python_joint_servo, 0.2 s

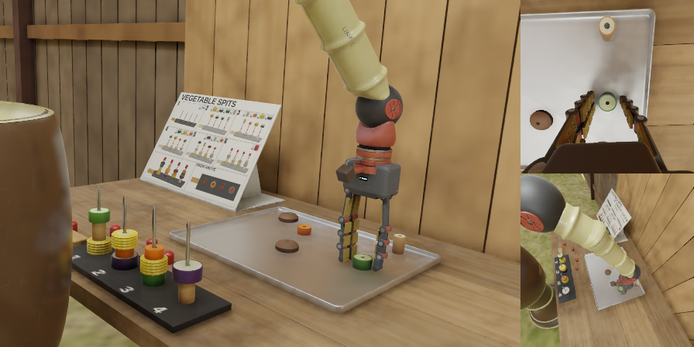R joints 21 51 34 57 1 38 -21, 678 -249 29, 0 1 -100, -1 -100 -1, 52. Torso joints 377. Base. Camera -137 -728 372, 72 66 -21, 69 -73 5
arm.servo_j([0.371, 0.884, 0.596, 0.992, 0.012, 0.666, -0.374])
arm.gripper.move(0.052)
torso.move(0.377)
base.move(0.000, 0.000, 0.000)

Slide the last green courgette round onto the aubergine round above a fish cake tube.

arm.gripper.move(0.029)
